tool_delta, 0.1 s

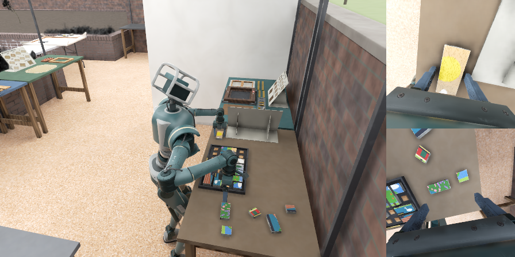R 158 940 988, -1 100 1, -26 0 -97, 110. L 206 1146 1865, 1 100 0, 98 -1 -21, 68. Base. Camera 1983, -1 50 86, 100 1 0

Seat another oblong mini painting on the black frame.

L500500500500500500475 B500500500
